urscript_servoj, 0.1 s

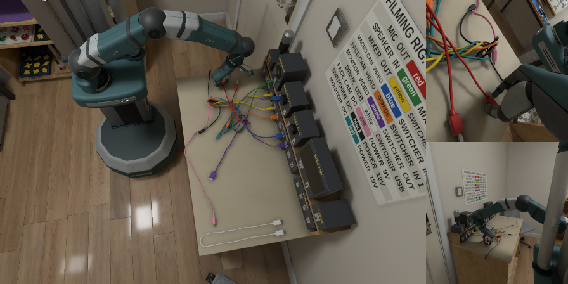R joints -86 54 64 90 165, 106 548 22, -15 15 -98, 14 -98 -17, 9, tips 16 30 123, 16 64 125, 7 44 69. Torso joints 506. Base. Camera 779 342 996, -37 10 -92, 18 98 4
servoj([-1.4972, 0.9407, 1.1151, 1.5754, 2.8785])
rq_move(230)
set_thumb([0.016, 0.030, 0.123])
set_index([0.016, 0.064, 0.125])
set_middle([0.007, 0.044, 0.069])
set_torso([0.506])
set_base([0.000, 0.000, 0.0000])

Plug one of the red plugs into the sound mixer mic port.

servoj([-1.4964, 0.9236, 1.1150, 1.5923, 2.8779])
rq_move(228)
set_thumb([0.016, 0.029, 0.124])
set_middle([0.007, 0.044, 0.071])
